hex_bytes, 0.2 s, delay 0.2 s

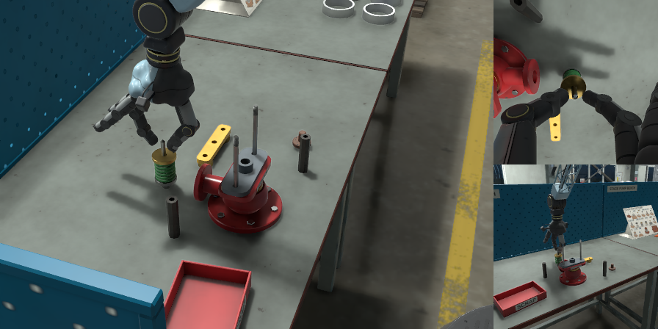R -156 758 1071, -8 100 3, -94 -8 34, 20, tips 0 -23 176, 30 121 161, 0 21 178, -30 122 159. Camera 881, 1 61 79, 100 -1 0

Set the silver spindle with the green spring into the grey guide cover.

8007FD80B800800800EEA8008148008008008008007EA800800800800
